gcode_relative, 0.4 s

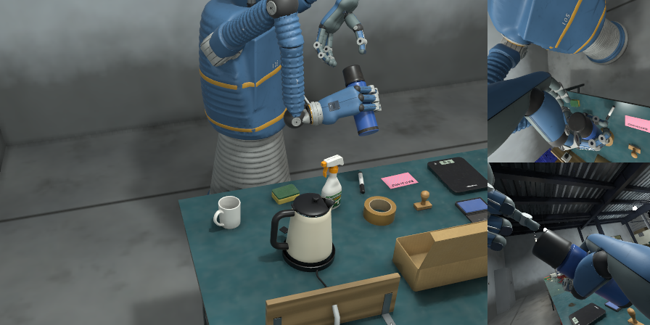R 657 -200 334, 41 86 -30, 76 -14 64, 3, tips 27 59 195, 37 98 197, 8 79 194, -21 89 192. L 536 -173 481, 53 -47 -71, 84 19 50, 98, tips 27 -14 198, 37 -137 200, 7 -139 200, -22 -138 194. Camera 1196 -2027 1288, -43 71 -56, 86 51 -2

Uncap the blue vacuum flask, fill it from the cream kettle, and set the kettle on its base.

T1 G91 G1 X0.4 Y-0.1 Z-0.2 A0.0 B0.0 C0.0 S0.0
T2 G91 G1 X26.7 Y-19.0 Z-34.3 A0.0 B0.0 C0.0 S98.0
T2 M100 (thumb) 0.1 9.5 0.1
T2 M100 (index) -0.1 -4.3 0.0
T2 M100 (middle) 0.1 -0.3 0.0
